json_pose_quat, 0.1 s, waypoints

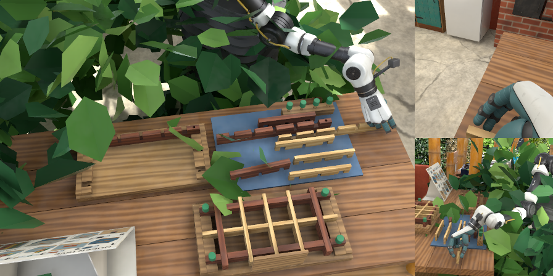R 701 -165 43, 36 35 -86, 69 -72 0, 20, tips 15 29 125, 24 64 126, 6 64 125, -10 41 61, -22 39 55. Base. Camera 727 -1118 1172, -35 42 -84, 80 59 -4
{"arm": {"position": [0.701, -0.165, 0.043], "rotation": [0.097, -0.895, -0.361, -0.242], "gripper": 0.020, "thumb": [0.015, 0.029, 0.125], "index": [0.024, 0.064, 0.126], "middle": [0.006, 0.064, 0.125], "ring": [-0.010, 0.041, 0.061], "little": [-0.022, 0.039, 0.055]}, "base": [0.000, 0.000, 0.000]}

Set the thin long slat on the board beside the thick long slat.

{"arm": {"position": [0.690, -0.176, 0.043], "thumb": [0.015, 0.030, 0.125], "index": [0.024, 0.065, 0.125], "middle": [0.006, 0.065, 0.125], "ring": [-0.010, 0.041, 0.063], "little": [-0.021, 0.039, 0.057]}}
